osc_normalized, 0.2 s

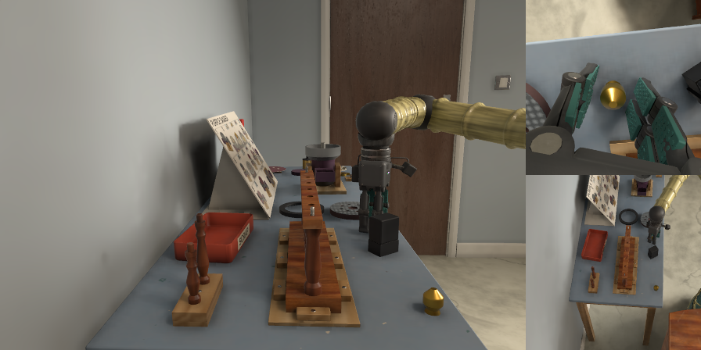R 572 -242 25, 0 0 -100, 40 92 0, 46. Camera 759 612 321, 7 -98 -21, -100 -7 -3

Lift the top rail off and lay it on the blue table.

[0.000, 0.003, 0.079, 0.053, 0.035, -0.112, 0.18]
